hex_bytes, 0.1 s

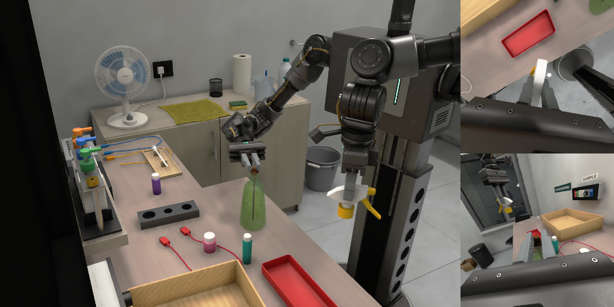R 65 552 1002, 17 0 -99, -99 0 -17, 16. L 259 473 742, 0 100 0, 29 0 96, 17. Base. Camera 752, 0 45 89, 100 0 0

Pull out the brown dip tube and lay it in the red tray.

800800800800800800ECF800800800800800800E37800800800
